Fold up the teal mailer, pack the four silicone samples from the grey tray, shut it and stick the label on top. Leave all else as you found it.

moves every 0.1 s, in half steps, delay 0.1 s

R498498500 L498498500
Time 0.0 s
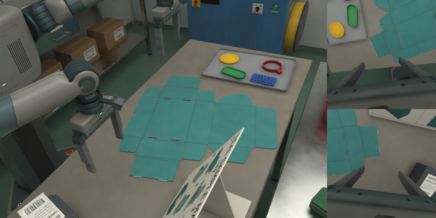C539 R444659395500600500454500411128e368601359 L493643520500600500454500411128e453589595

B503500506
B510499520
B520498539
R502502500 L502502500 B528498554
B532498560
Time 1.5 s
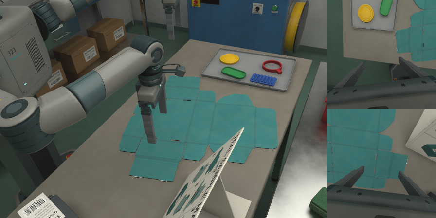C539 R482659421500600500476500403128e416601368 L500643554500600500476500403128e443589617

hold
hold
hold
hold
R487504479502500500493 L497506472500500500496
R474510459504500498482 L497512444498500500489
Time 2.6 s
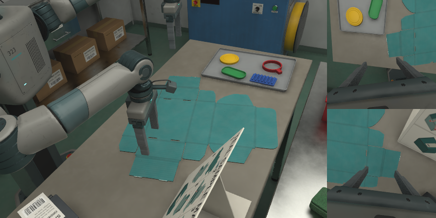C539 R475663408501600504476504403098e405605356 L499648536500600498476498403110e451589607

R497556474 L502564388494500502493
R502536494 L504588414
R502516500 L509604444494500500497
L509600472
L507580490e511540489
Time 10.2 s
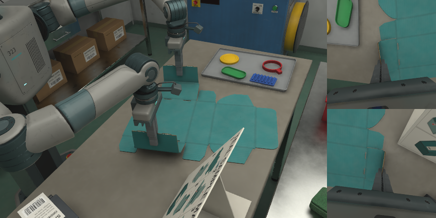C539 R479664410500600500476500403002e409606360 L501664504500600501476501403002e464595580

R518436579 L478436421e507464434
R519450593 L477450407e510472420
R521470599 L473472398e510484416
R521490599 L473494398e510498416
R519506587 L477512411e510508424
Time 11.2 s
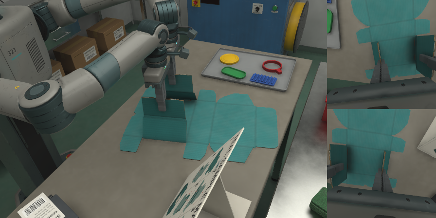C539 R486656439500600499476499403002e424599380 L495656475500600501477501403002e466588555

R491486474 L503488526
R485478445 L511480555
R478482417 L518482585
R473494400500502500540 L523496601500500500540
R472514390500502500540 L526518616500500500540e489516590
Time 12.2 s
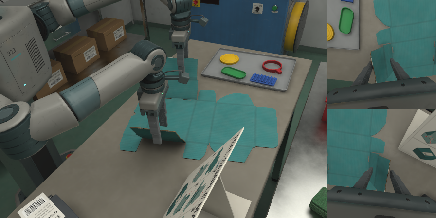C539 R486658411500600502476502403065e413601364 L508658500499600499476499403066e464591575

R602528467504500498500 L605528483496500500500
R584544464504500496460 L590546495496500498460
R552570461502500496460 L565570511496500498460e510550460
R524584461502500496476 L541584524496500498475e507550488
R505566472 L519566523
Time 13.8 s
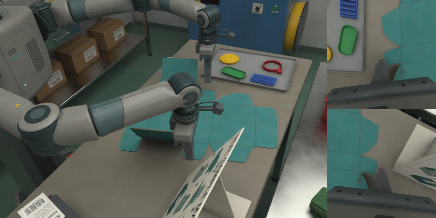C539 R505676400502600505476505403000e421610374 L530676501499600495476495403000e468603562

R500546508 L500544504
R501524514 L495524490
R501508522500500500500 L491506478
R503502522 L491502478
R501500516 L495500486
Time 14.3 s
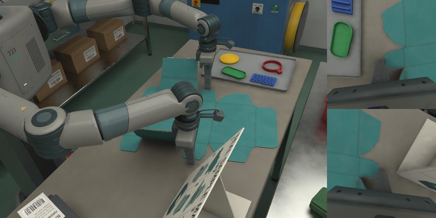C539 R506683403501600505476505403000e422615376 L529683500499600495476495403000e468608562

R501490510 L498490494
R501478510 L496478492
R501460514 L495460488
R501448520 L491448482
R503442528 L489442473
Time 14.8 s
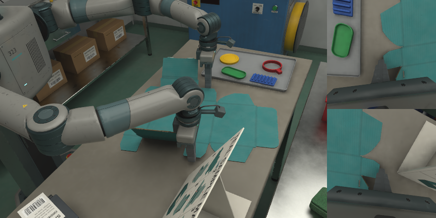C539 R507680404501600504476504403000e423613377 L530680499499600496476496403000e468607561

R504442536 L488444465e502472466
R508448546 L486448455
R511454557 L485454445
R513464567 L481464435
R514474573 L480474429
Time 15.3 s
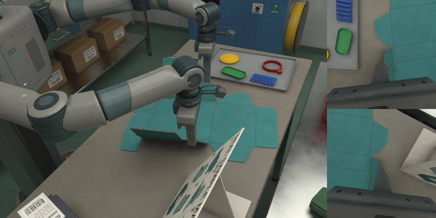C539 R508668411501600504476504403000e426607381 L528668492499600495476495403000e468600556

R516490579504500500500 L478490423496500500500
R518506581504500500500 L478506419496500502500
R518524583506500498500 L478524419494500502500e499518440
R518542581506500498500 L478540421494502502500e501526436
R514556569506500498500 L482552431494502502500e499532448
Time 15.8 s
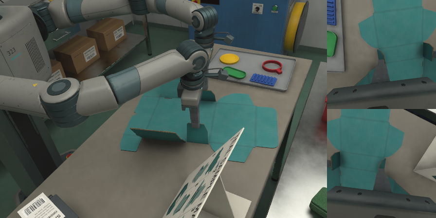C539 R512667428502600507476507403000e431606392 L524668476498600493477493403000e468600545

R511564557504500498500 L481554439494500502500
R506550538 L486546459
R501524518 L491522482
R493474486496500500500 L501474516504500498500
R484432455492500502500 L507432548508500496500
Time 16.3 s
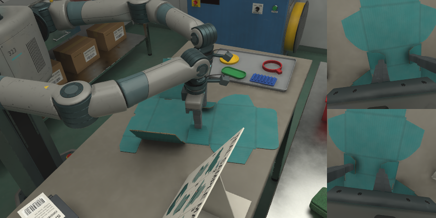C539 R514676436502600509476509403000e433611398 L522676466497600491477490403000e468605538

R478410423490500501500 L516410579510500497500
R469418412494500502500 L513418593
R451446435 L486446579e498468570
R429474474500500500500 L449474555500500500500e498476582
R397494511 L404494539500500498500
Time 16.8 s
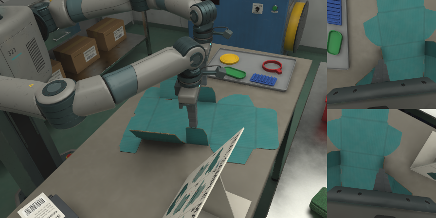C539 R509662423502600505476505403000e429604389 L523662481499600495476495403000e468597548

R373500525500500498500 L374498535
R354502532500500498500 L356500539500500498500
R348502534500500498500 L350500538e483490593
R348502534 L350502538498500500500e482490581
R350504530500500500500e453500443 L352504540498500500500e480492577
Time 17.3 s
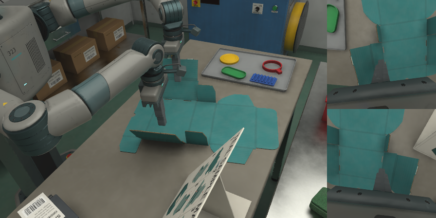C539 R479662429505600504476505403000e415605367 L493662490502600494476495403000e465593574

R353512516500500500500 L363512551e478498577
R362522495500500500500 L380522568500500500500
R390542454500500500500 L425540590500500500500
R422556420 L468556607500500500500
R453556409 L499556600500500500500
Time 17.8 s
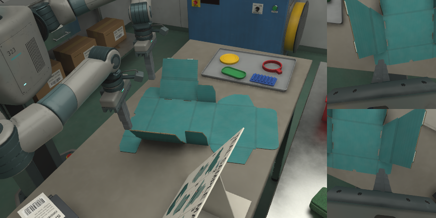C539 R454667427507600504476505403000e405606356 L473667503504600494476495403000e460593589

R470546426500500500500 L508546581
R484526455 L503526548
hold
hold
R498498500
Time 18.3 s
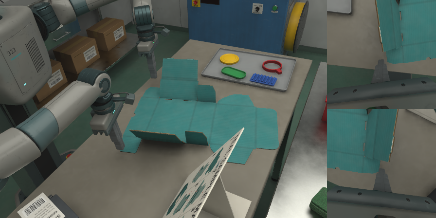C539 R449674415507600504476505403000e393612346 L474674516504600493476494403000e455599603

hold
hold
R498522494 L500524492
R499544488 L501546486e513522481
R499554488500500502500 L501556488e513522479
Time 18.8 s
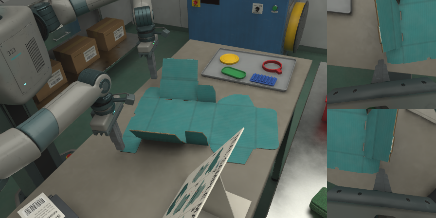C539 R449676415507600503476505403000e393612346 L474676515504600494476495403000e455600603

R498546494 L501544490e509520488
R499526510 L495526486e509512486
R501510522 L491510480
R503502524 L491504478
R503500516 L495502484
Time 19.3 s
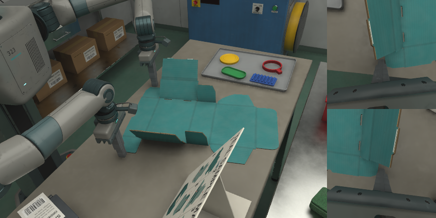C539 R449683415506600503476504403000e393616346 L474683512504600494476495403000e457603599

R504490508 L497492488
R502478508e504486502 L497480490
R503462512e508476502 L495464486
R501450520 L491448482
R503446528 L489446473
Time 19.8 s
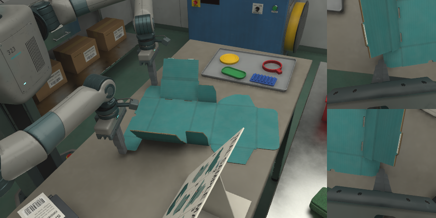C539 R450679416505600502476504403000e395613347 L473679511504600495476496403000e458600597

R506442536 L490442463
R510446547 L486448453
R511456555 L485454445
R515466565 L481464435
R516476573 L482476429
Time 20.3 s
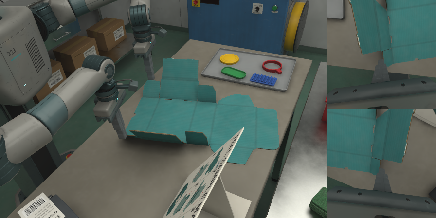C539 R452668423506600503476504403000e400608351 L471668504504600495476496403000e459595592

R518490579504500498500 L480490421496500500500e524490431
R518506583506500498500 L480502419494500500500e522494431
R518524583506500498500 L478514421494500502500
R518542579506500498500 L478530423494500502500
R514556569506500498500 L482546431494500502500
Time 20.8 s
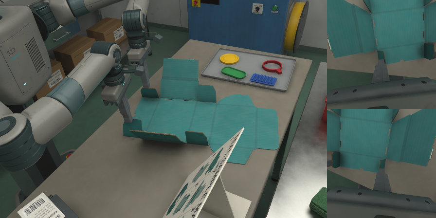C539 R456667440506600506476507403000e410607361 L467668487503600492476493403000e464593578

R511564557506500498500 L485556441494500502500
R506548538 L488546459494500500500
R501524520 L493524482
R495474488496500500500 L501474516502500498500
R486434455490500501500 L507434548510500499500
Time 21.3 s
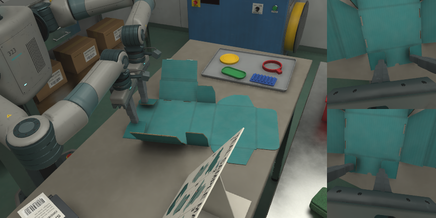C539 R458677449507599509476510403000e416614367 L465677478503599489476490403000e467599569

R480412425e464436460 L516412579
R476418415e449446445 L523418589506500498500
R484444459496500496500 L543444564502500498500
R495470522497500490500 L565470523
R506486586495500482500 L595488487e507500474
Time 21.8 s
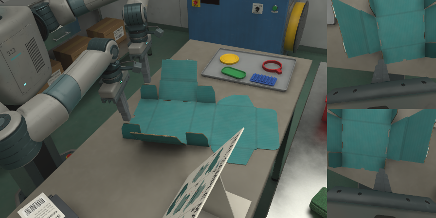C539 R454662437508600504476506403000e409604360 L471662492504600493476494403000e463591581

R514492621495502476500 L618494472500500498500e515504451
R513490639495502472500 L630494467e517506437
R510490645495502472500 L634492465500500494500e518510429
R508490647496502470500 L636492463e516512423
R508492645496502470500 L638492463e514516415
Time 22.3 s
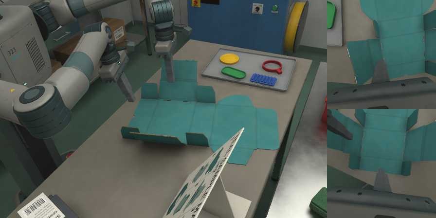C539 R457660463525597500476506403000e423599377 L496661486504600493476495403000e465592572

R501500642496502470500 L638492463498500494500e515518405
R493512638497502472500 L636494463e509516396
R486536617497500472500 L628496465
R485556593497500474500 L620496468500498494500
R487570561497500478500 L606516473500498494500
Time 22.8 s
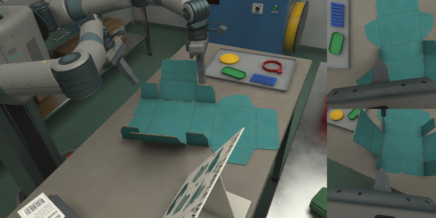C539 R458663491545589495476507403000e436597408 L525660478506600493476494403000e467594552

R492570532499500482500 L593550481
R497554512499500486500 L567574491500500494500
R498532502500500492500 L536578496500500494500
L512558499
L500532500
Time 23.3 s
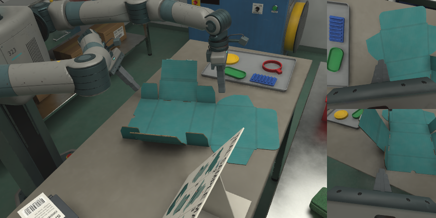C539 R457675497555584494476509403000e439605420 L541671475508599493476495403000e467603532

hold
hold
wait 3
R498498498
L494496502
hold
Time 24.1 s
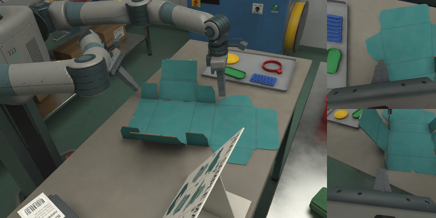C539 R457675497555584494476509403000e439605420 L541674475509599493476495403000e467606533

hold
L496498500
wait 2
R507498484500498500500 L482498499500498500500
R515496473 L468496500e502490530
R520492471500498500500 L466490500498498498500
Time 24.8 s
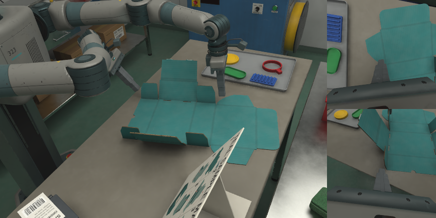C539 R457675497554584494477509403000e439605419 L540674475509599493477495403000e467606534

R517484481 L470484502
R518476491 L474476503496498500500
R526468493 L470470506496500500500
R539462490 L464468506494500500500
R547460486 L458468508
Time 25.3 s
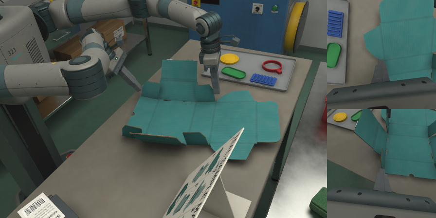C539 R461672493554584495478509403000e438602414 L535670476511599491478493403000e468602543

R557462481 L450472507494500502500
R565468475 L444474505494500502500
R569476474 L440480507494500502500
R571484474 L438488505494500502500
R567494475 L440494505494500502500
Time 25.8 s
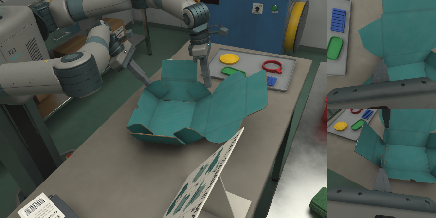C539 R472664490554584495478509403000e436597409 L527663477514598486478489403000e468597556

R557500477 L442500505494500502500e496498542
R513494485 L448506505
R469486488 L454510504496500502500
R449480477 L458514504496500502500
R452476455502504500500 L460516506496500502500
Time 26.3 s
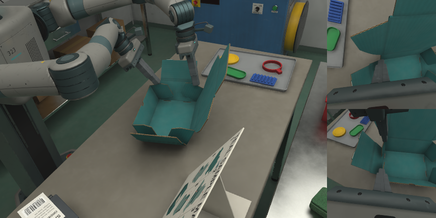C539 R479662486554584495478509403000e435596406 L516662479514597482478485404000e467596566

R458476428510530509500 L462518508496500502500
R457474408519560517510 L466518506496500500500
R455474396525582523509 L476516505
R458478392529592526509
R466486388529594528500
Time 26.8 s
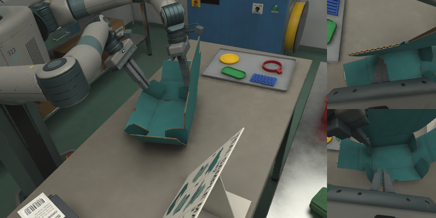C539 R469656472546588489452515413008e431594395 L509664480515597479478482404000e466597573

R476492385531594528510
R486500381529594528500
R492506381529594528509
R496512382529594528500
R498512386529590526500
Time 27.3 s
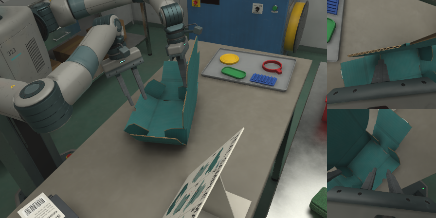C539 R464655448519597488406514468038e422598377 L508664480515597478478482404000e466597573

R499510404523576521500
R500508428517558515500
R500504460510534509500
hold
hold
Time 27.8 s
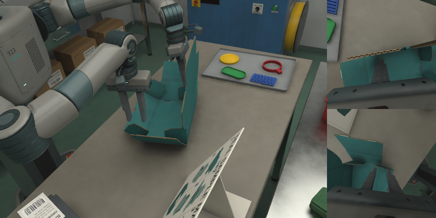C539 R464657429500600500402500521038e412604363 L508664480514597478478482404000e466597573

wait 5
R500498502
hold
hold
hold
R498518500
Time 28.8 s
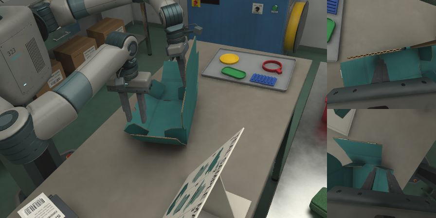C539 R464658428500600500403500522038e412604363 L508664480514597478478482404000e466597573

R498534498
R510532497
R524514495
R538502496
R544504498
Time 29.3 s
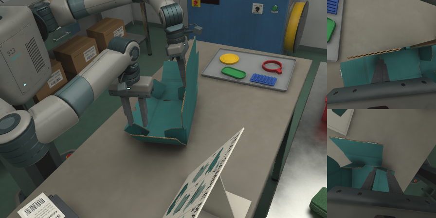C539 R466661428499600500403500522039e413606363 L508664480514597478478482404000e466598573

R546508496
R544514496
R542518496
R542522498
R540524498
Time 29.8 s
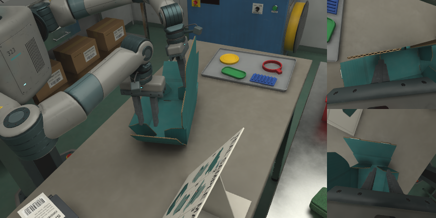C539 R475661427499600500402499522038e416606368 L508664480514597478478482404000e466598573

R540528498
R538530498
R534532498
R522528499
R510524499 L500504504
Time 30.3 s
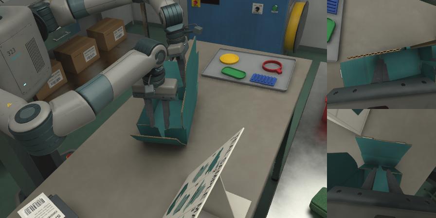C539 R483664426499600500402499522038e420607372 L508664480514597478478482404000e466598573

L490484507506500502500
L481460519510500507500
L477440551514500509500e491456510
R498518500 L480430585517502513510e484452531
L488436618519502513508e479456549
